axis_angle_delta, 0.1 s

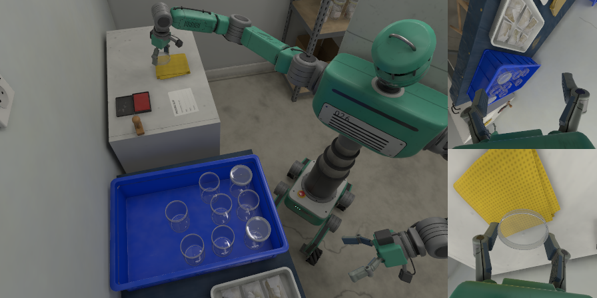R 221 -887 217, 5 -20 -98, 98 18 1, 80. L 546 142 270, 58 -60 -55, 80 28 53, 116. Base. Camera 896 -27 1044, -45 -33 -83, -61 79 2

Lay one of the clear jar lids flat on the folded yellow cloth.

right position: -0.5 -0.8 -1.4; rotation: -0.08 0.06 -1.00 4.5; gripper: 7.0
left position: 0.0 0.0 0.0; rotation: -1.00 0.02 0.09 0.1
base: 0.0 0.0 0.0
